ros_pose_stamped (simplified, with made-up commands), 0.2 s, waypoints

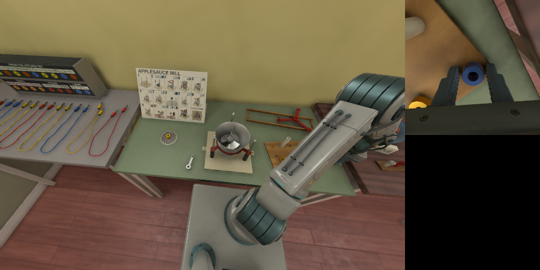R 369 -450 22, 1 0 -100, -43 -90 0, 35. Base. Camera -4 159 651, 58 7 -81, 12 -99 0
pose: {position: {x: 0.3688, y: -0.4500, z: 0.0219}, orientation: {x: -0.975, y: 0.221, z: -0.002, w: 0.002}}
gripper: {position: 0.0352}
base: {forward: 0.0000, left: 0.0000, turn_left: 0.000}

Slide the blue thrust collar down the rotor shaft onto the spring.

pose: {position: {x: 0.3689, y: -0.4500, z: 0.0218}, orientation: {x: -0.975, y: 0.221, z: -0.002, w: 0.002}}
gripper: {position: 0.0161}
base: {forward: 0.0001, left: 0.0000, turn_left: 0.000}
